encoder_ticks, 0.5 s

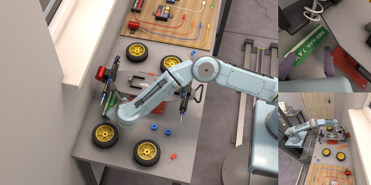R joints 2 67 44 68 -128 100 -119, 755 74 68, 41 -68 -60, -60 -70 38, 71. Torso joints 492. Base. Camera 466 809 1301, 15 -53 -83, -97 -25 -2
2068,2814,2545,2824,586,3187,698,71,492,0,0,2048

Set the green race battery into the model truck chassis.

2079,2781,2548,2925,589,3209,749,72,492,0,0,2048
